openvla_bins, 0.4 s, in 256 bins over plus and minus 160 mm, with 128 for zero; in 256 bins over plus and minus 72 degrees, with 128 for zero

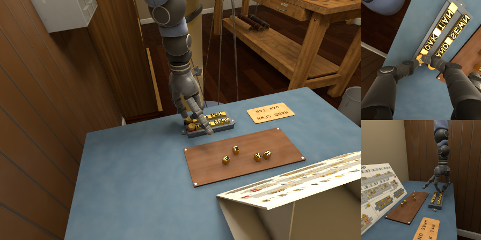R 25 -17 700, 13 75 65, 63 44 -64, 61, tips 0 -15 177, 15 10 177, -15 125 156. Base. Camera 528, -10 -73 -68

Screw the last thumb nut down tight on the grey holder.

128 128 128 128 128 128 127 128 119 128 128 131 125 128 128 128 128 128 128
